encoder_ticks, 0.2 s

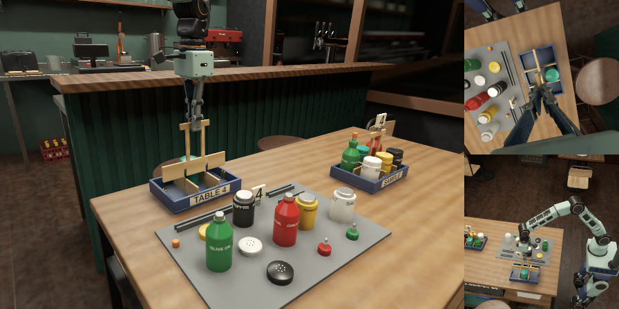R joints -13 35 8 86 -5 60 21, 551 173 209, 0 0 -100, -2 100 0, 4. Torso joints 436. Base. Camera 181 -465 416, 57 73 -37, 79 -61 2
1900,2442,2135,3031,1989,2727,2288,4,436,0,0,2048

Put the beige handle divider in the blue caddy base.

1899,2442,2137,3034,1990,2718,2289,0,437,0,0,2048
